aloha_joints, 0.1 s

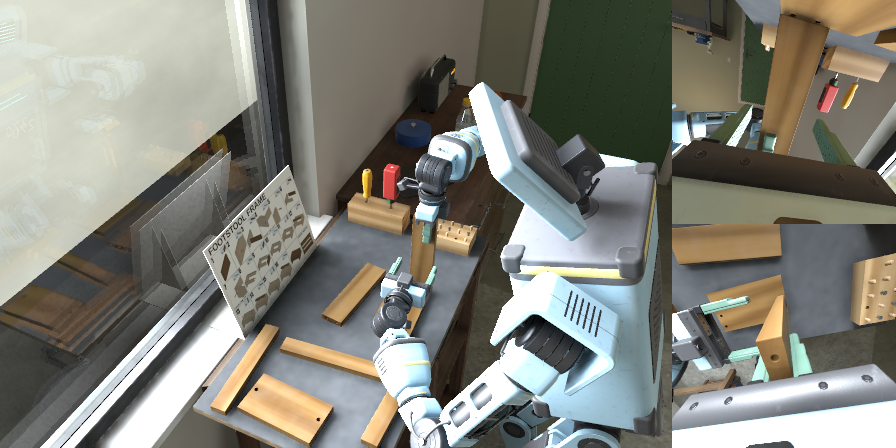R joints 107 35 -80 117 94 -99 80, 397 -124 1055, 1 0 -100, 4 -100 0, 18. L joints 43 23 -46 105 107 -40 112, 406 -66 988, 4 -100 0, 100 4 0, 86. Torso joints 472. Base. Camera 37 1063 2078, 37 -69 -62, -89 -45 -4
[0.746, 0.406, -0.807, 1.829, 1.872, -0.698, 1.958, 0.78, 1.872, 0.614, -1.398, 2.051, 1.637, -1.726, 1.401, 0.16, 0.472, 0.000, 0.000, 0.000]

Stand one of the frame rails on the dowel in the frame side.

[0.748, 0.405, -0.806, 1.829, 1.872, -0.699, 1.960, 0.78, 1.855, 0.615, -1.411, 2.057, 1.614, -1.713, 1.404, 0.00, 0.472, 0.000, 0.000, 0.000]
